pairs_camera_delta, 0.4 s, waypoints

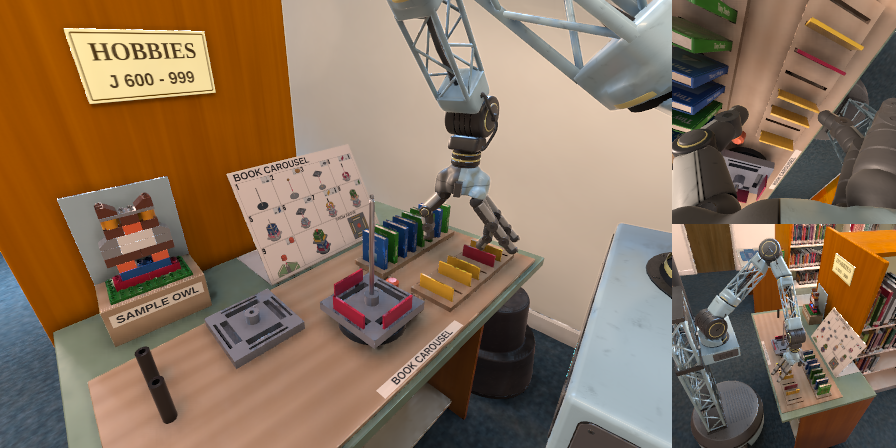R 286 30 796, 2 91 41, 88 18 -44, 97, tips 0 -61 176, 30 123 158, 0 58 178, -30 123 159. Camera 499, -5 -90 -43

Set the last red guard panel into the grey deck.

position x=+74 y=+2 z=+32 rotation rx=+1.3 ry=+17.8 rz=+7.9 grip=-1 thumb thumb_x=+0 thumb_y=+1 thumb_z=+0 index index_x=+0 index_y=+2 index_z=-2 middle middle_x=+0 middle_y=+0 middle_z=+0 ring ring_x=+0 ring_y=+2 ring_z=-2
